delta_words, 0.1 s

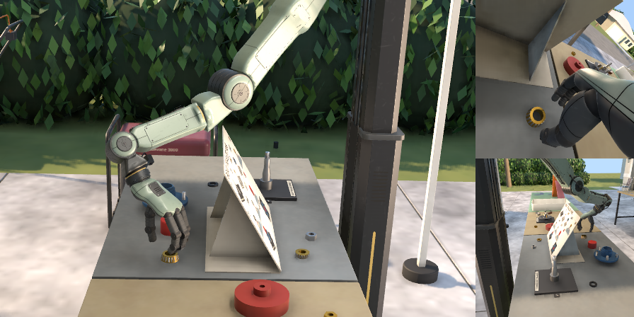R -160 755 1569, 0 100 0, 86 0 -51, 64, tips 20 15 148, 27 98 150, 5 98 150, -16 98 145. Base. Camera 816, 1 32 95, 100 -3 0

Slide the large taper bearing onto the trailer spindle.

R down 3 tipaway 0t500500500i500500500m500500500r500500500 B500500500
